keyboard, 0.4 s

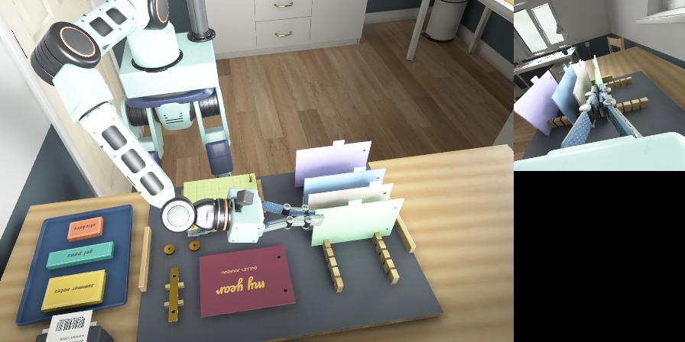R 91 610 446, 96 26 13, 13 0 -99, 3. Base. Camera 745, -3 72 69, 100 5 0

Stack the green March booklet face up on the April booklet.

> a45 r72 s6 x3
